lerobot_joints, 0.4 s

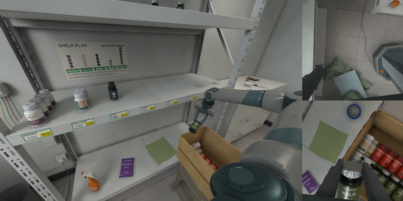R joints 52 102 -68 94 93 -63 -105, 402 -760 578, 20 -8 -98, -97 -17 -18, 42. L joints -19 146 19 48 138 -115 -11, 503 549 1105, 0 0 -100, 0 -100 0, 128. Torso joints 603. Base. Head -40 28. Camera 123 -60 1107, 68 -57 -46, -64 -77 0
{"right_j1.pos": 52.4, "right_j2.pos": 102.3, "right_j3.pos": -67.5, "right_j4.pos": 94.2, "right_j5.pos": 93.1, "right_j6.pos": -63.1, "right_j7.pos": -105.2, "right_grip.pos": 33, "left_j1.pos": -18.9, "left_j2.pos": 145.9, "left_j3.pos": 18.8, "left_j4.pos": 47.9, "left_j5.pos": 137.9, "left_j6.pos": -115.2, "left_j7.pos": -11.3, "left_grip.pos": 100, "t1.pos": 602.8, "forward.pos": 0.0, "left.pos": 0.0, "turn_left.pos": 0.0, "pan.pos": -40.1, "tilt.pos": 27.5}

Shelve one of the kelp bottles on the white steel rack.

{"right_j1.pos": 58.5, "right_j2.pos": 106.3, "right_j3.pos": -57.9, "right_j4.pos": 101.9, "right_j5.pos": 89.9, "right_j6.pos": -67.3, "right_j7.pos": -110.5, "right_grip.pos": 25, "left_j1.pos": -18.9, "left_j2.pos": 145.9, "left_j3.pos": 18.8, "left_j4.pos": 47.9, "left_j5.pos": 138.0, "left_j6.pos": -115.2, "left_j7.pos": -11.3, "left_grip.pos": 100, "t1.pos": 602.9, "forward.pos": -0.1, "left.pos": -0.1, "turn_left.pos": 0.0, "pan.pos": -40.1, "tilt.pos": 27.5}
